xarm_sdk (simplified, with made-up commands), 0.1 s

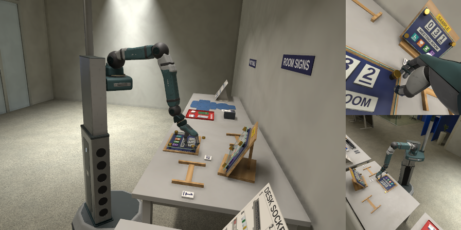R 337 -489 47, 0 0 -100, 47 -88 0, 33, tips 15 23 124, 25 73 126, 6 70 125. Base. Camera -488 -1464 606, 55 79 -28, 83 -56 5
arm.set_servo_cartesian([336.8, -489.3, 47.1, -180.0, 0.0, 27.9])
arm.set_gripper_position(294)
arm.move_thumb(15.1, 23.1, 124.0)
arm.move_index(24.6, 72.6, 125.7)
arm.move_middle(6.0, 70.1, 125.3)
base.move(0.0, 0.0, 0.0)

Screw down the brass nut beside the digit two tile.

arm.set_servo_cartesian([347.2, -513.4, 47.0, -180.0, 0.0, 27.9])
arm.set_gripper_position(285)
arm.move_thumb(14.4, 22.4, 124.0)
arm.move_index(24.2, 70.1, 125.3)
arm.move_middle(6.0, 70.3, 125.3)
base.move(0.1, 0.0, 0.0)
